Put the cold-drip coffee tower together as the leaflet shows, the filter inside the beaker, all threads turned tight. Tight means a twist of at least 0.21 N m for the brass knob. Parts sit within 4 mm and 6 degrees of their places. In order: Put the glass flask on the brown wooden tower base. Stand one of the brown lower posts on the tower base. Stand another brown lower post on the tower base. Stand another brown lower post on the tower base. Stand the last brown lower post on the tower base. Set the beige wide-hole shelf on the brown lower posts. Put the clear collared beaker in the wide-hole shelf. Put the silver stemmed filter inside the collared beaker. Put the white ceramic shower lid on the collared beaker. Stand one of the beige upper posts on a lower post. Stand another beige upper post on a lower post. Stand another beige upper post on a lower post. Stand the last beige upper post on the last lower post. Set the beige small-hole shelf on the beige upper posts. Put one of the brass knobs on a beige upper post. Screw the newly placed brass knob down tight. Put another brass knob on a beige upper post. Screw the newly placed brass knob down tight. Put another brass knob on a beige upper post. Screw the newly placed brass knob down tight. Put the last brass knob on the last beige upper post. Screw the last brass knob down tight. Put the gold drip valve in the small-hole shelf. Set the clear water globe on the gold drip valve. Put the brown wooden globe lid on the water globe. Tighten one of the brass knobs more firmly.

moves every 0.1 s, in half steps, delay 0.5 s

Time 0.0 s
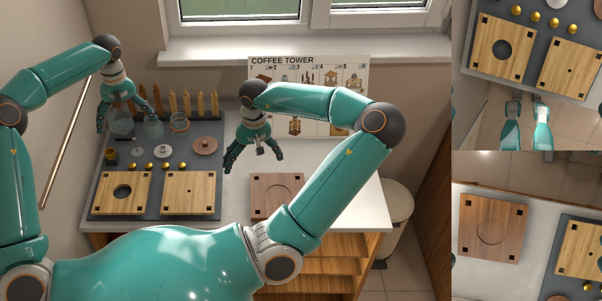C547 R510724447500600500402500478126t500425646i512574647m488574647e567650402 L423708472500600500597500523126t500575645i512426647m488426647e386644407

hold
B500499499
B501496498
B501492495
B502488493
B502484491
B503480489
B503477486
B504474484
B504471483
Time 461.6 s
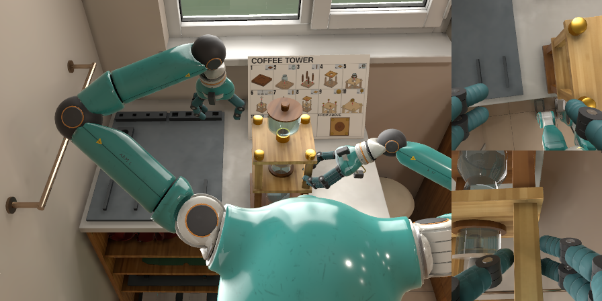C547 R549742449415553501499500400020t500480646i512518647m488517647e659728408 L488691459505597525598500482069t500544646i512458647m488457646e419653416

R502500501500488500500i500474488
R502500501500484500500
R502500501500484500500
R499500502500484500500
R500500500500484500500
R500498500500486500500t500529484i500471486
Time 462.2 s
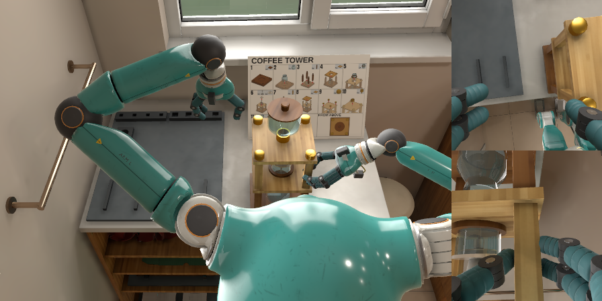C547 R549742449416554500500500400016t500483645i512517646m488515646e659728409 L488691459505597525598500482069t500544646i512458647m488457646e419653416

R500498500502488501500
R498498499503490499500
R500498500503490499500
hold
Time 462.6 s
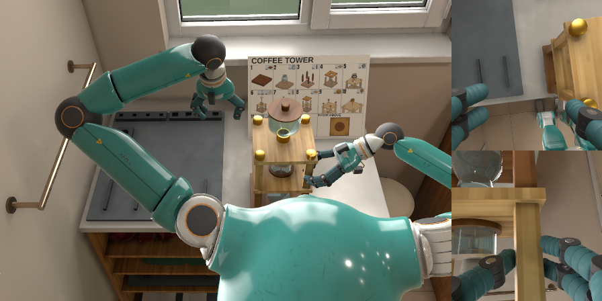C547 R550742449416553490511499401016t500484644i512518647m488516646e657729412 L488691459505597525598500482069t500544646i512458647m488457646e419653416

hold
Rt500528485i500470485m500474487
hold
hold
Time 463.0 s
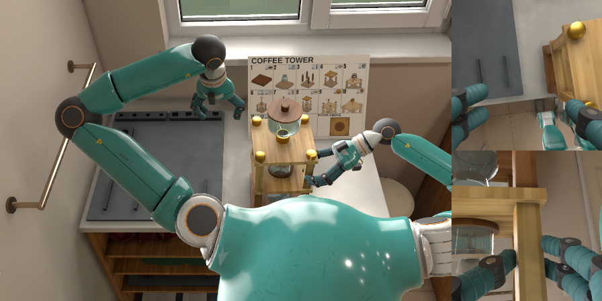C547 R550742449417553484518499402016t500484644i512518647m488516647e655729414 L488691459505597525598500482069t500544646i512458647m488457646e419653416

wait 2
R499500497500500500500
R499500497500504500500
R499500497502508501500
R501498498502510501500
R501498498502510501500
R499498497502508501500t500522490i500477490m500479491
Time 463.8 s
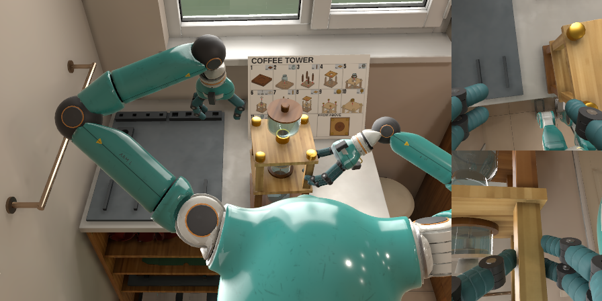C547 R550742449417554483520499402016t500484644i512519647m488516647e654729414 L488691459505597525598500482069t500544646i512458647m488457646e419653416

Rt500508497i500492497m500493497
Rt500499500i500501500m500501500
Rt500498500i500502500m500502500
R500500500501500498500t500498500i500503500m500503500
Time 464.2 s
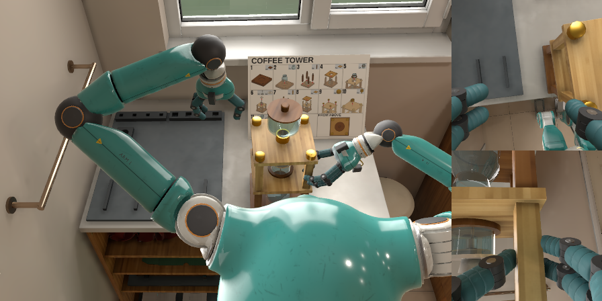C547 R550742449416553488513499401016t500484644i512518647m488516647e656729412 L488691459505597525598500482069t500544646i512458647m488457646e419653416

Rt500497500i500504500m500504500
R501500498500500500500t500490500i500509499m500510500
Rt500489500i500507499
Rt500493500
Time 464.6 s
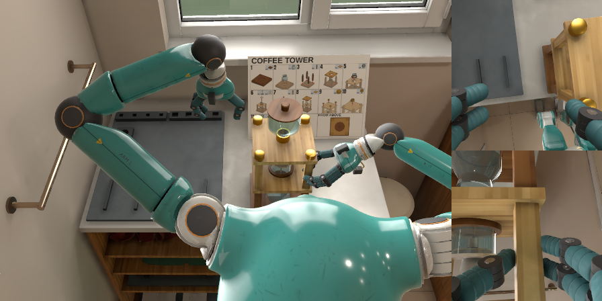C547 R549742449416553492509500400018t500482645i512519647m488516647e657728411 L488691459505597525598500482069t500544646i512458647m488457646e419653416

hold
R502500501t500496501i500504500m500505500
R512494503t500488501i500512500m500513500
R521488503t500483501i500517500m500517500
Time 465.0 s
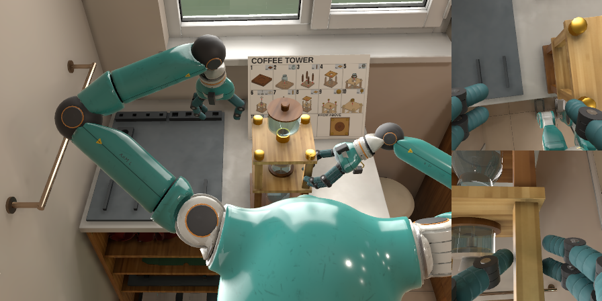C547 R549742449416553492509500400028t500478645i512524647m488521647e657728411 L488691459505597525598500482069t500544646i512458647m488457646e419653416

R527484502t500487500
R528482503500498500500
R531480507500492500500
R532478509500488500500
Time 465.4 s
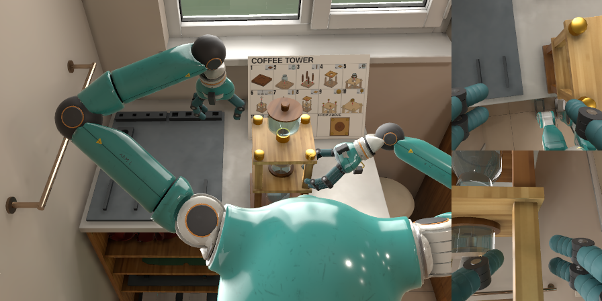C547 R550742449416553492509500400041t500470645i512529647m488528647e657728411 L488691459505597525598500482069t500544646i512458647m488457646e419653416

R531480511500488500500
R527482509500490500500
R516490505
R504496500500498500500
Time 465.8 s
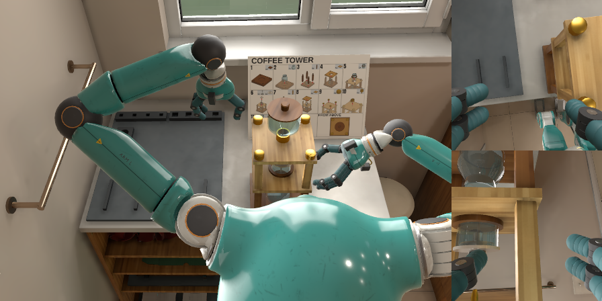C547 R555739450416553492510500400073t500455646i512544647m488544647e660726409 L488691459505597525598500482069t500544646i512458647m488457646e419653416

hold
hold
Rt500504500i500496500m500496500 L500500500500506500500
Rt500512500i500488500m500488500 L503498499502512501500
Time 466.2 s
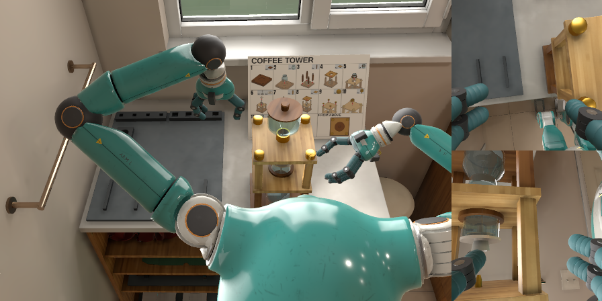C547 R562734452417553485518500402074t500454646i512545647m488545647e661724409 L488691459505597525598500482069t500544646i512458647m488457646e419653416

Ri500488500 L503498499502514501500
Rt500512500i500488500m500488500 L503498499501516503500
Rt500504500i500497500m500497500 L503500499501516503500
Rt500509498i500493499m500492498 L503500499502516501500
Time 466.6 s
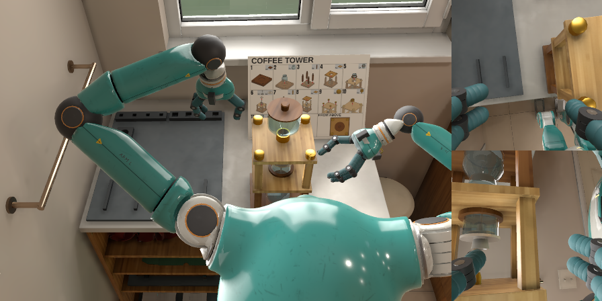C547 R562734452417553484519500402074t500454646i512545647m488545647e661723410 L488691459505597525598500481069t500544646i512458647m488457646e419653416

Rt500504500i500497500m500496500 L504500498500514500500
Rt500504500i500495500m500495500 L506500497500514500500t500496500i500504500m500504500
Rt500504500i500497500m500497500 L508500498502516501500t500488500i500512500m500512500
Rt500516495i500488497m500488497 L508502498501518503500t500488500m500512500
